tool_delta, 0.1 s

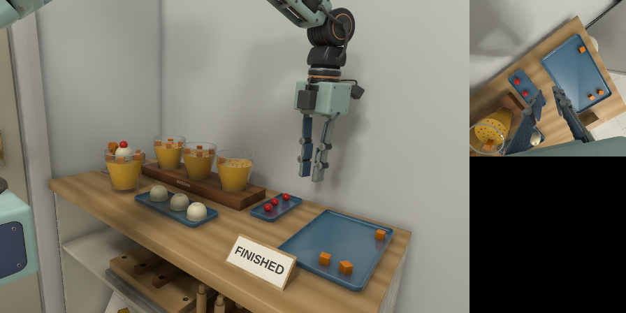R 175 176 615, -1 100 0, 54 1 -84, 26. Base. Camera 298, 1 25 97, 100 -6 0

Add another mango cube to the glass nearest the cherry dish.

R522545516500501489500
